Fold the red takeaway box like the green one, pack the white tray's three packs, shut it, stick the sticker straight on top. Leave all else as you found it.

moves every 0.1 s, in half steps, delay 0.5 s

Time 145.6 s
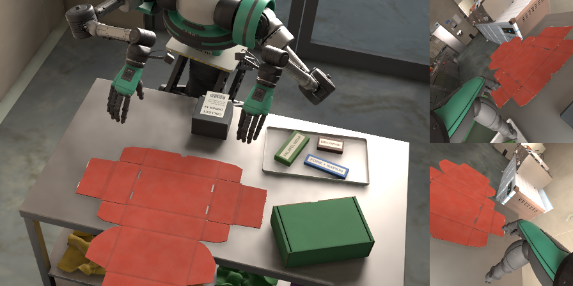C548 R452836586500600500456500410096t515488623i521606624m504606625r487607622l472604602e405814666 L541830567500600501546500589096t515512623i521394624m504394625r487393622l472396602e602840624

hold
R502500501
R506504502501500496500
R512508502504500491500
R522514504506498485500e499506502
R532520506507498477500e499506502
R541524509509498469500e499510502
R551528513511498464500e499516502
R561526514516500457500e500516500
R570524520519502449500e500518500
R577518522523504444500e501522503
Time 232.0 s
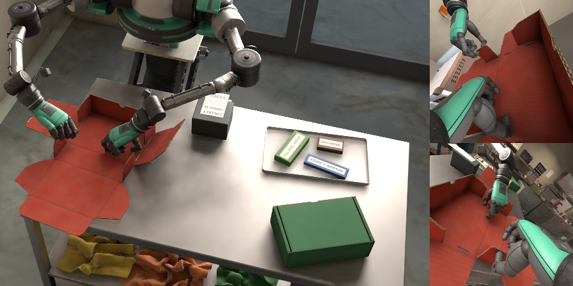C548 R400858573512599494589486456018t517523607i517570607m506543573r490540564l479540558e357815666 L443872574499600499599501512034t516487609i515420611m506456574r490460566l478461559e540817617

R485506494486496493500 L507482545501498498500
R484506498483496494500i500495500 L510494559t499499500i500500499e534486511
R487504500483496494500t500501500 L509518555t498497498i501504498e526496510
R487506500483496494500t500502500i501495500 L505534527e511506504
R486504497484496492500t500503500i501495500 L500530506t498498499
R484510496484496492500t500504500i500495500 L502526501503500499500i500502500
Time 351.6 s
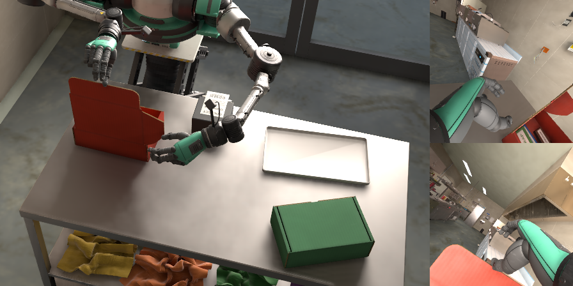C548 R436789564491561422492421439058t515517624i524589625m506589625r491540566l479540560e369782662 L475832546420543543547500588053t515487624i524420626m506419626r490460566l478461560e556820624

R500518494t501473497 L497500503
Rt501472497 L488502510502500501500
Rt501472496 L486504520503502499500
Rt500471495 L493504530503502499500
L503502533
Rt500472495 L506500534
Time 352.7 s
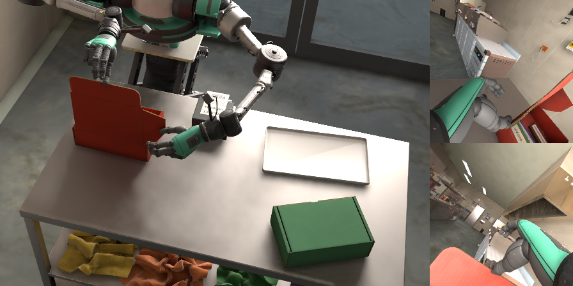C548 R436787565491561422492421439066t516508624i524589625m506589625r491540566l479540560e369782663 L474833553421542544548499588051t515486624i524420626m506419626r490460566l478461560e560820627

Rt502494498 L454500532
Rt501492498 L453500527500498500500t502497501i500505500m500506500
Rt501496499 L460500517500496500500
Rt500493498 L469500510500494500500i500505500
Rt500497499 L475500504500494500500t503495500i500505500m500506500
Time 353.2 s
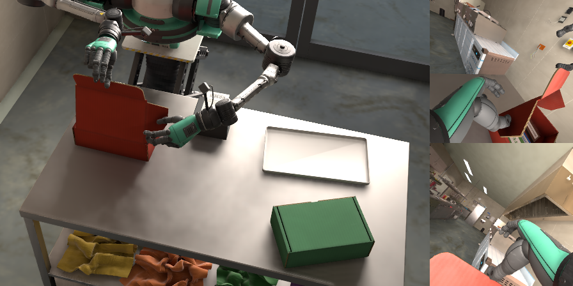C548 R436789564491562422492422438078t516496622i524589625m506589625r491540566l479540560e369783662 L469833564420542544547499588050t513484624i524420626m506419626r490460566l478461560e568819633

Rt499493498 L476502502500494500500t503500500i500505500m500506500
Rt500496499 L472502500500492500500t503500500i500506500m500506500
Rt500493498 L472502500500492500500i500506500m500506500
Rt500496499 L473500498500492500500i500506500m500506500
Rt499492498 L479500494t503498500i500506500m500506500
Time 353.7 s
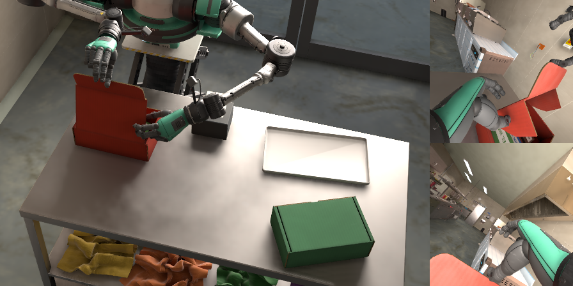C548 R436789564491562422492422438078t515496622i524589625m506589625r491540566l479540560e369782662 L461833569419542541545499589043t512484625i524426626m506426626r490460566l478461560e567819633

Rt499495498 L486500491500496500500i500506500m500506500
Rt499492498 L491502490i500506500m500506500
Rt498492498 L493500489i500506500m500506500
Rt499494499 L495500490i500506500m500506500
Rt498491498 L495500490i500506500m500506500
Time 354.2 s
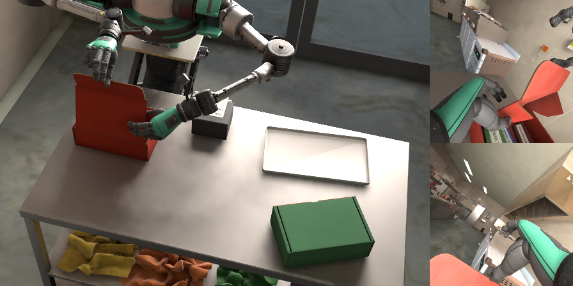C548 R436789564491562422492422438076t515498622i524589625m506589625r491540566l479540560e369782662 L456833569417542537541499591036t513487625i524435626m506436626r490460566l478461560e566818632

Rt499495498 Li500506500m500506500
Rt498492498 L496502492t501495500i500505500m500503500
Rt498495498 L496502492t501489499i499502498m500502498r500500499l501500499
Rt498491498 Lt501482497i499504497m500504496r500500497l501500497
Rt498494498 Lt502475495i498507496m499507495
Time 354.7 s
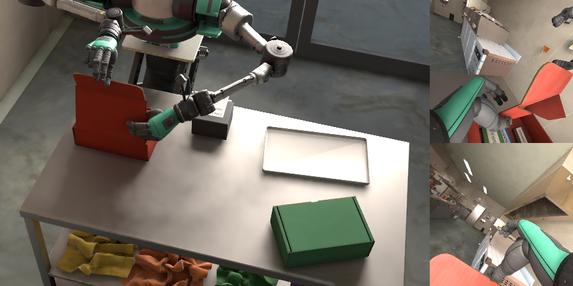C548 R436789564491562422492422438076t515498622i524589625m506589625r491540566l479540560e369782662 L455833567417542537540499592029t514488625i524444626m506445626r490460566l478461560e565818631

Rt498490498 Lt502477495r500500497
Rt499494498 Lt502482496i498507498m499507498r500500497l501500498
Rt498490498 Li499505499m500508497l501500498
Rt499494498 L500500496t502484496i499505499m500510496r500500497l501500498
R498512495497502501500t499490498 L496500492t503482495i499507498m500512495r500500497l500500498
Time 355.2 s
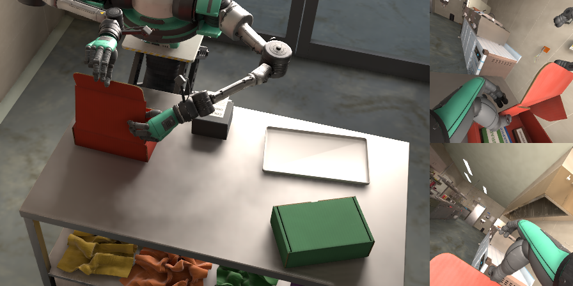C548 R436789564491562422492422438075t514499622i524589625m506589625r491540566l479540560e369782662 L454833567417542537540499592009t515476623i523451623m506452622r490460564l479461558e564818630

R497508497497506501500t500494498 L495500490t502480495l500500498
R496504494497508501500t499491498 L493500485m499511496r500499497l500500498
R496502494497508501500t500494498e512492496 L492500482t503478494l500499498e487492489
R493498489497506501500t500491498 L492502482e487494489
R489496483t500495499 L492502482
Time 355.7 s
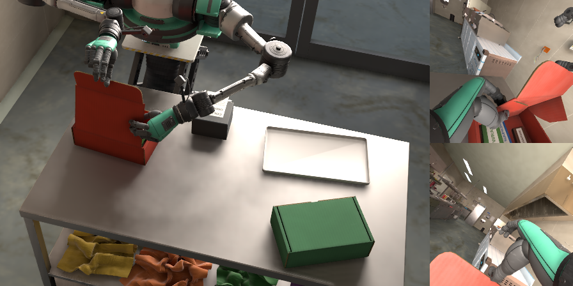C548 R436789564490562422491422438075t514499622i524589625m506589625r491540566l479540560e370782662 L454833566417542536540499592003t514473623i522456623m506453623r490460560l479460555e564818630

R489494483t501496499 L493502485m500509494r500499499l500499499
hold
R499498497
Rt500495499 Lt501479494r499499499
R500500500500502500500t500498500
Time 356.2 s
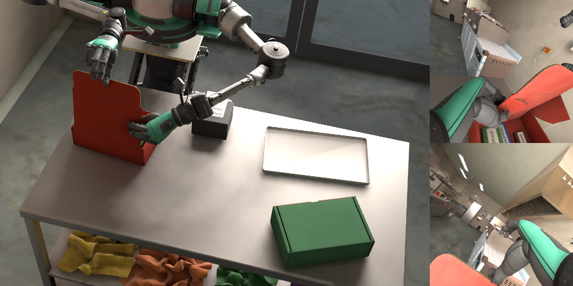C548 R435787563486562423488422439079t514495621i524589625m506589625r491540566l479540560e372781662 L453832563417542536540499592003t515474624i522457623m505455625r490460557l478459552e562818628

Lm500510493r500498499
Rt501500500
R501502503t500497499
R504506512500502500500t500497500
R509510522500504500500t500499500
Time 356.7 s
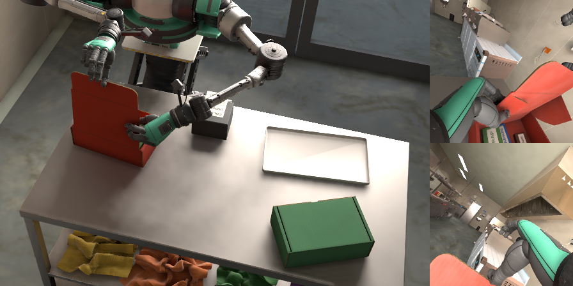C548 R434787561485562423488421440081t514494621i524589625m506589625r491540566l479540560e372781661 L452832561417542537540499592003t516473624i523456623m505455625r490458556l478459551e560818627

R509512527500506500500t500499500
R510514525t500497499
R511514523
R509516522t501496499e501494503
R509518522t501495499
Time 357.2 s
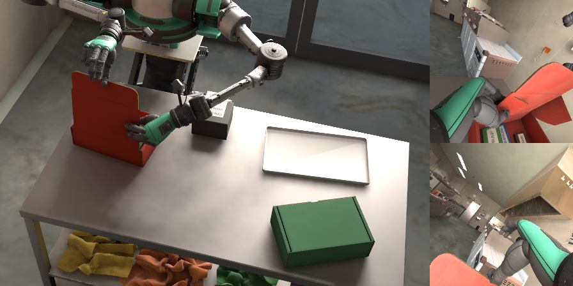C548 R434787563485561423488421440079t514496621i524589625m506589625r491540566l479540560e372781661 L452832562417542537540499592003t516473624i523456623m505455624r490457556l478459551e561818627

R509522521
R508526520
R507528515
R504532512 Lt501479494m499511493
R504530508
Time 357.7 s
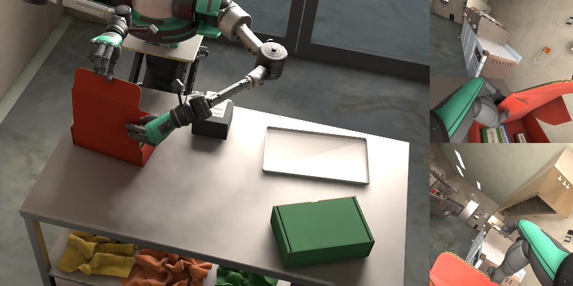C548 R437789571483561423486421440076t514499621i524589625m506589625r491540566l479540560e372780662 L452832562417542537540499592003t515473624i523456623m505454624r490457556l478459551e560818627

R501520503t500495499
Rt500495499
Rt501497499
Rt500496499
Rt501498500 Lt501486497i499504499m499507496
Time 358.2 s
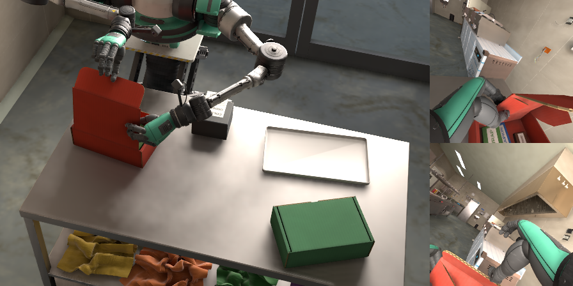C548 R439794575483562423486421440077t515497621i524589625m506589625r491540566l479540560e371781661 L452832562417542536540499592003t515473624i523457623m506454624r490457556l478459551e560818627

R501506498t500496500 Lt500497499i500501499m500502499
R501508498t501498500 L501502498t500501500i500499500m500499500
R500508500t500497499 L502502501t500501500i501495502m499498500
R500508500 L505502504t500501500i501495502m500497500
R501508498t500499500 L509502505t500501500i501495501m500497500
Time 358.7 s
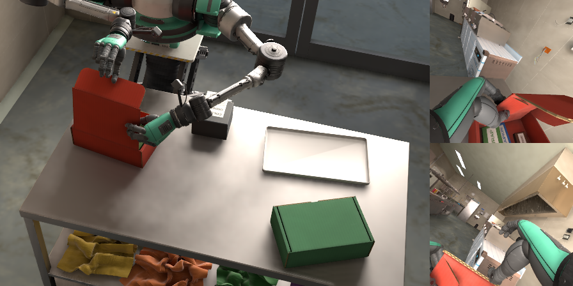C548 R439795575483562423486421440078t515496621i524589625m506589625r491540566l479540560e371781661 L452832562417542536540499592003t515474624i523456623m507455624r490457556l478459551e560818627

R501508498t500498500 L511502504t500504499i501491500m500490500r500501502l500501501
R500508500t501501500 L512502502t500507499i501480500m500477501r500504503l500501504
R500510500t501500500 L516500502t500513499i501475500m500474499r500501505l500501503
Rt501501500 L522500500t500517499i500474501m499480500r500501504l501501505
R501508498 L529500498t500516499m499488500r499499505l500500503
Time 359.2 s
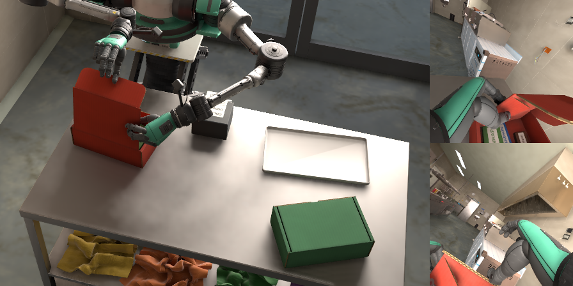C548 R439795576483562423486421440079t515495621i524589625m506589625r491540566l479540560e371781661 L453833562417542536540499592012t515478625i523453625m507450625r490457556l478459551e561818628

R501508498t501501500 L535502492t500508500r500501505l500500503
R501510498 L542502484t500498501r500501504l500500502
Rt501501500 L548500475t500493501r500500502
R501508498 L551500472t500492501r500500501
R500508500t501500500 L552500468t500493500l501500501
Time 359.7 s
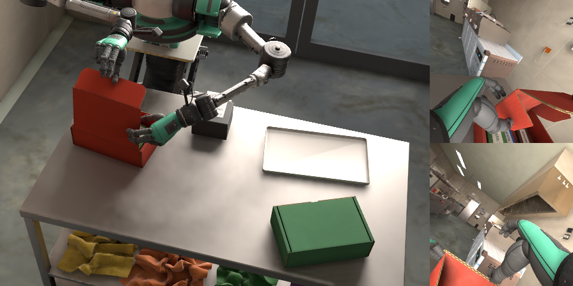C548 R439796576483562423486421440077t515497622i524589625m506589625r491540566l479540560e371782661 L457833563417542536539499592055t515494624i524425625m506423625r490459561l478460556e564818630

Rt501500500 L550504470498504499500t500497500l501501501
L532516478491512495500t500495500
L512530485483522489500t500497500i500499500m500499500
Rt502500500 L502536490477526487500
L499536491477528487500e467504475
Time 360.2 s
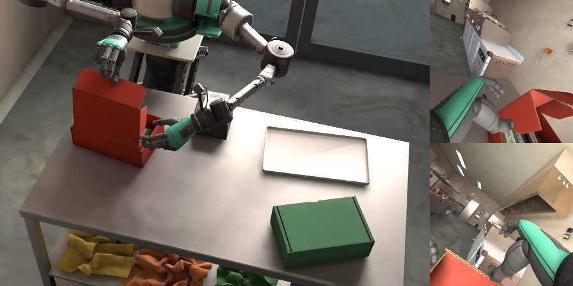C548 R440797577483562423486421440074t515500622i524589625m506589625r491540566l479540560e371782661 L470833557417542536540499592057t515492625i524420625m506420626r490460566l478460559e566819632

Re502496501 L496534492477528487500
Rt502500500 L492532493477528487500
L489530496477526487500
R501506498t502500501 L485530499477526487500t500501500i500499500
L484528498477526487500
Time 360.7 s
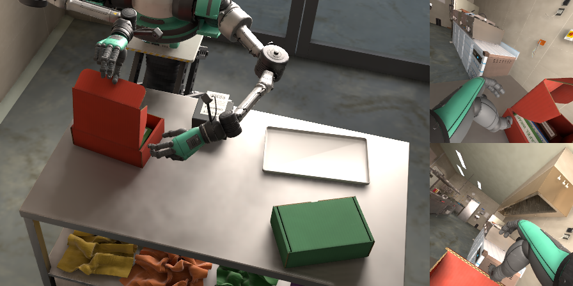C548 R439797577483562423486421440072t515502622i524589625m506589625r491540566l479540560e371782661 L475840553428554543555508583054t515488624i524419625m506419626r490460566l479461559e560822628

Rt502500500 L482526497477526487500m500499500
Rt502499500 L482526497477526487500
Rt502499500 L481526499477528487500i500499500
Rt502499500 L481528499477528487500
Rt502500500 L479526499477526487500t500501500m500499500
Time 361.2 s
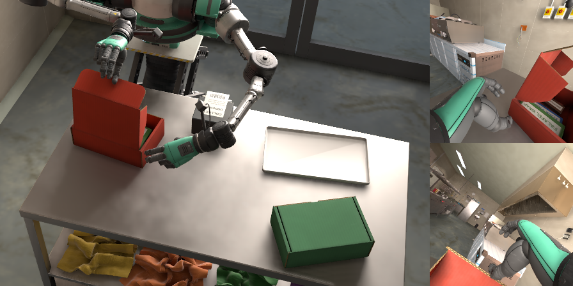C548 R439797577483562423486421440071t515503623i524589625m506589625r491540566l479540560e371781661 L473848553445570545574516565054t515488624i524419625m506419626r490460566l479461559e550822622

L479524499477526487500
L473524505479524488500
Rt502500500 L459530519484518492500
L452530527491512495500
Rt502500501 L467520520
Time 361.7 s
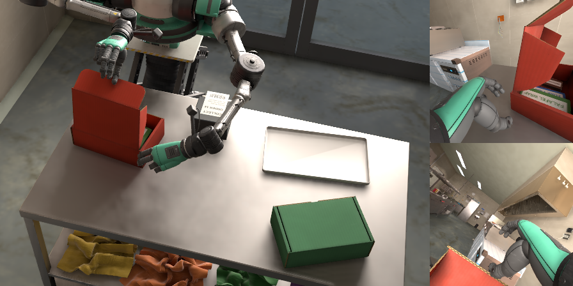C548 R439797577483562423486421440069t515505623i524589625m506589625r491540566l479540560e371781661 L469856552464584540589518542056t515488624i524418625m506418625r490460566l479461559e540822617

Rt502500501
hold
hold
hold
R502508505t501498500 L501498503
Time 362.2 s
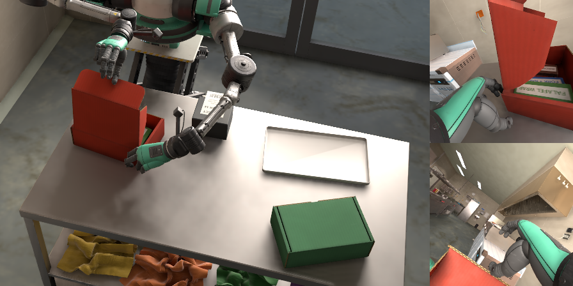C548 R439797577483562423486421440067t516507623i524589625m506589625r491540566l479540560e371781661 L460862556476591534595516526056t515489624i524418625m506417625r490460566l479461559e534823616

R506514513t501497500 L500498506e512494502
R509518516t501496500 L501498509
R509518516 L501500509
R507520515495502502500t501495500 L501500509500502500500
R506522513490502503500t500495500 L504500508
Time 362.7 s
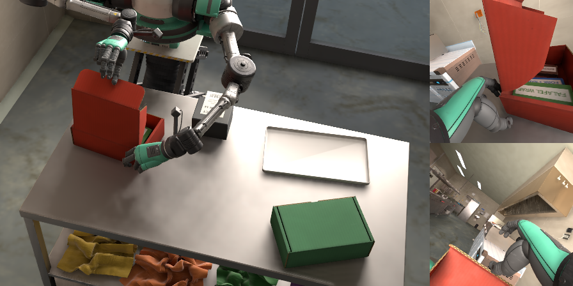C548 R439798577483562423486421440066t517508624i524589625m506589625r491540566l479540560e371781661 L460862556475591534595516527056t515489624i524418625m506417625r490460566l479461559e535823616

R506524513488502504500 L502500505
R504522512486502503500t499495500
R503522514486502503500e512502492
R502524511490500503500 Li499500500
R501530503506498500500t499496500
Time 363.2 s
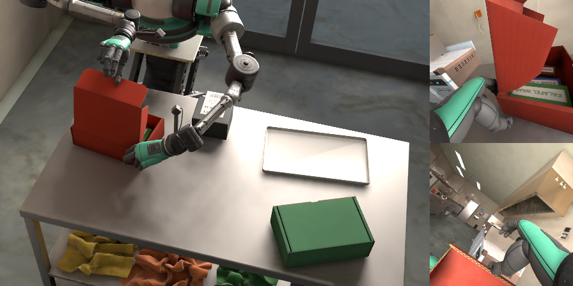C548 R441801582482559421486419442068t517506624i524589625m506589625r491540566l479540560e372783660 L460862558475591534595516526057t515489624i524418625m506417625r490460566l479461559e538823617

R498538493523496496500
R496542488534496494500t499496500
R498542489535496492500
R498528493521496495500e492504504
R499512497507498498500
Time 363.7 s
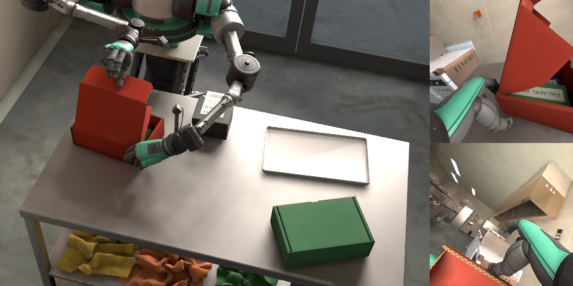C548 R442806584481553418488416448070t516504624i524589625m506589625r491540566l479540560e373784659 L460862559475591535595516526057t515489624i523417625m506417625r490460566l479461559e538823617

Rt499497499
R501500503t499498499
R501494503
R500472504489498502500
R502446507475496504500
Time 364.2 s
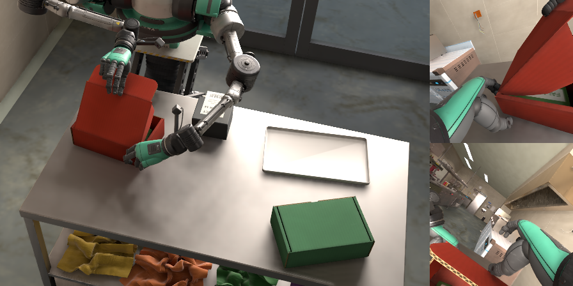C548 R442815582486571431486429431071t515503625i524589625m506589625r491540566l479540560e371787659 L460862558476591535595516526057t515489624i523417625m506417625r490460566l479461559e538823617

R501432509466494504500t500498500
R500430506466494504500t500499500e496478516
R499432504466496506500
R499434504466496506500t500501500
R499436504468496505500t500501501
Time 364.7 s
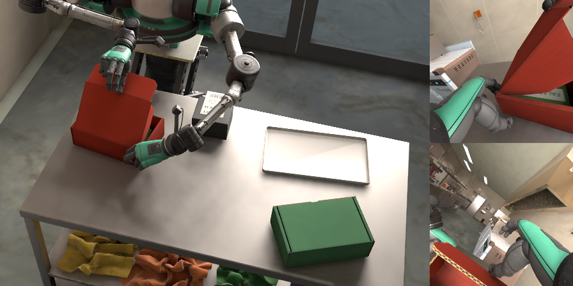C548 R442810583486565425488424436071t515503624i524589625m506589625r491540566l479540560e370785660 L460862558476591535595516526057t515489624i523417625m506417625r490460566l479461559e538822617

R497440503470494506500t500502501
R497460501480496503500e497492507
hold
hold
hold
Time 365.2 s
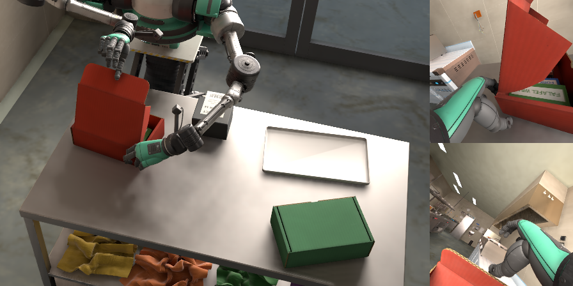C548 R442793583487542410494409459072t515502624i524589625m506589625r491540566l479540560e369782663 L460862559475591535595516526057t515489624i523417625m506417625r490460566l479461559e538823617

R504508512491496501500i500497500m500497500
R508514524485494501500t500506499i500492500m500491500
R510520531482492502500t500509499i500489500m500489500
R510520529482492502500t500510499i500495500m500495500
R511520528480490501500t500504500i500495500m500496500e500508496
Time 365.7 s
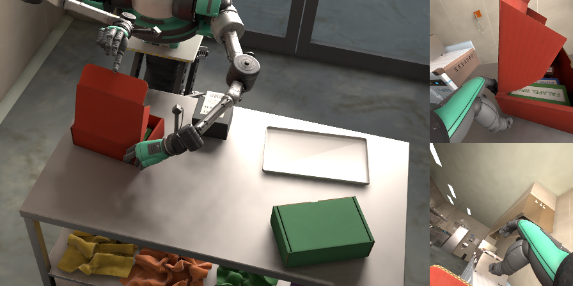C548 R442786583488531406496405469070t515504625i524589625m506589625r491540566l479540560e368780664 L460862559475591535595516526057t515489624i523417625m506417625r490460566l479461559e538823617

R510522525480490501500t500504500i500498500
R503524514482490502500t501504500i500497500m500497500r499500499
R498530506485492501500t500501500i500499500m500499500r499500500
R500532506489494500500t500504500i500497500m500498500r500500499
R504532512t500500501i500501500m500500501r501500500e509514488
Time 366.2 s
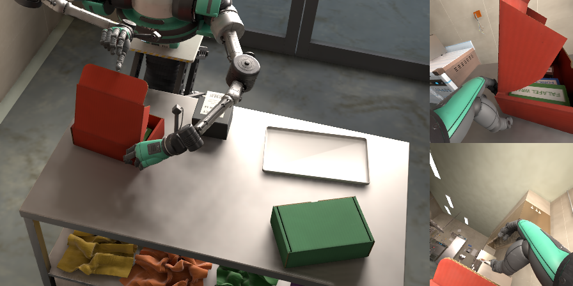C548 R444790590495517402499401483051t515514624i524580625m506580625r491540566l479540560e367784663 L460862559476591535595516526057t515489624i523417625m506417625r490460566l479461559e538823617

R505534515498500499500i500501500r501500500e514510486
R505536510t500495501m500501500r499500500
R504538506t500492500r499500500
R502542501500500500500t500491500e499534487 Li501500500
R500542496t500490500e499548487
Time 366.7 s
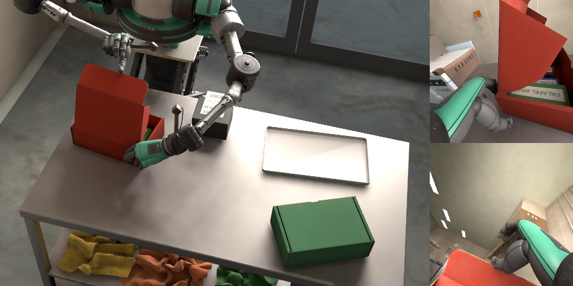C548 R445797593501505400500400495041t515520624i524576625m506577625r490540566l479540560e368788661 L460862559476591535595516526057t515489624i523417625m506417625r490460566l479461559e538823617

R497542490t500489501e488556491
R495542490t500489501e489558494 Li501501500
R495540490502502501500t500489501e488556498
R496538488515502501500t500491500e483546504
R496534488529504502500
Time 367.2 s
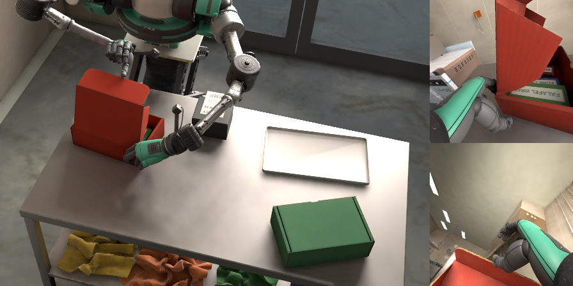C548 R446806596501504400499400496042t515521624i524578625m506578625r490540566l479540560e369794658 L460862559475591534595516526057t515489624i523417625m506417625r490460566l479461559e538823617

R496532488538506501500
R498526489537506499500t499495500
R499518491524502498500t498496500
Rt497497500 Li500502501
R499504497502500501500
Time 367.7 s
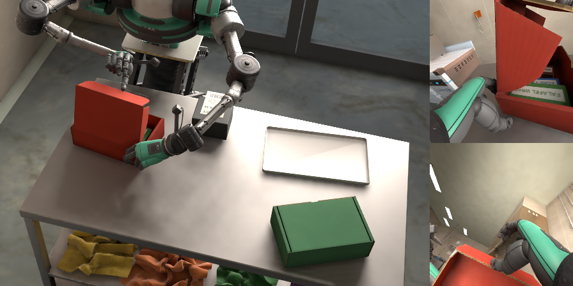C548 R445816593500514401500401486049t516514624i524578625m506578625r490540566l479540560e366806658 L460862559475591535595516526057t515489624i524417625m506417625r490460566l479461559e538823617

Rt497496500
R497502497502502501500t497494500i500501500m500502500 Li500502500
R496500492513504499500t497494500e502490501
R497502490529506498500t496492500i500503500m500503500 Li500502499
R500502489535506498500t497492500
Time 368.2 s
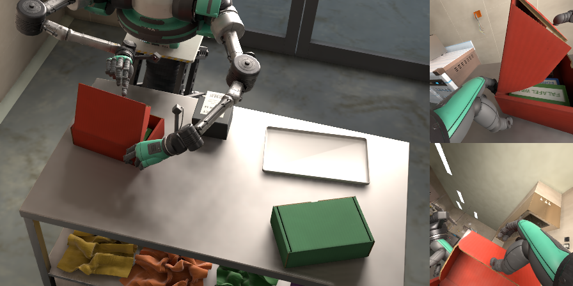C548 R445820592498531405499405469048t517515624i524578625m506578625r490540566l479540560e365806659 L460862559475591534595516526057t515489624i524417626m506417625r490460566l479461559e538823617

R499506491537508499500t497491500i500503500m500502500
R500506489537508497500t497491500i500503500m500502500e506484496
R499508491537508497500t497491500i500503500m500503500
R500516494537508497500i500503500m500503500
R503524499537508497500t499494499i500503500m500504500
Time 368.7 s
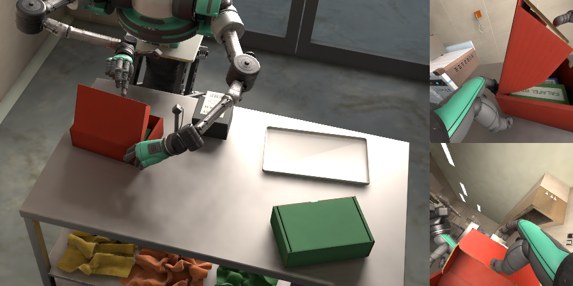C548 R445821591495546412497411454053t515513624i524580625m506581625r490540566l479540560e365804659 L460862559475591535595516526057t515489624i523417625m506417625r490460566l479461559e538823617

R504528500538508495500e512498490 Li501501500
R504530500536508494500t501496499i500503500m500503500
R503532499536506494500t501499500m500502500
R502538501539506493500t502502501i500503500m500503500
R501544498539506493500t502503501
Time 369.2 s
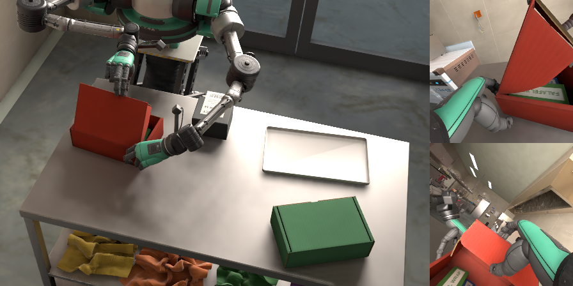C548 R445825590491573432490432428066t513503624i524585625m506585625r490540566l479540560e368802657 L460862559475591535595516526057t515489624i523418625m506417625r490460566l479461559e538823617

R501552496537504492500t502505501m500502500 L497500501500500500500
R499546491528502493500t502505501m500499500e506510496 Li502501501
Rt501511501i499492501m500493500r500501500l500500499e503504499 Li504504501
R499522491t502520501i499486501m500486500r500501498l500500497 Li505506501
Rt502528500i499482502m500482500r500500497 Li506507501
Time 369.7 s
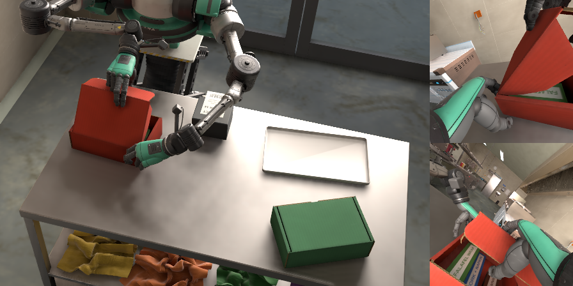C548 R446832592491589456483455412076t514499624i524591625m507590625r490540565l479540560e370803655 L461862558475591534595516527057t515489624i523417625m506417625r490460566l479461559e538823617

R500518494r500500497 Li506508501
R499512497509498499500t502525500r500500497l501501498 Li507509500
R500504506510494497500t502521500m500484500l501501498 Li507509500
R500496511510492497500t501518501i500484501m500485500r500500497l501501498 Li506509500
R500492511510492497500t500515501i500486501m500486500r500500497l500500498 Li505508500
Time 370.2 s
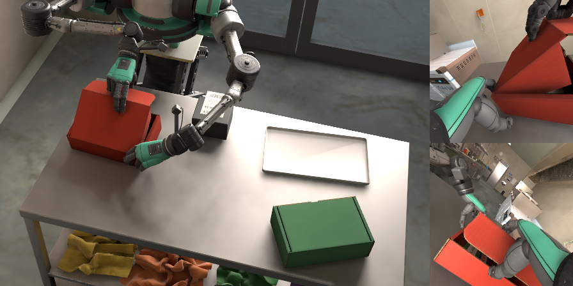C548 R446836593493594466481465408081t514500624i524597624m506596624r490541564l479540557e371804654 L461862558475591534595515529059t515489624i520413625m506417625r490460566l479461559e538823617

R502490511510492497500t499512501i500488501m500489500l500500498
R506482513510492497500t499510501i500489501m500490500r500500497l500500498 L499502502i502503499
R507464515l500500498 Li501500500
R507444515r500501497l500501498 Li497495500
R505434510t501509501 Li497494500
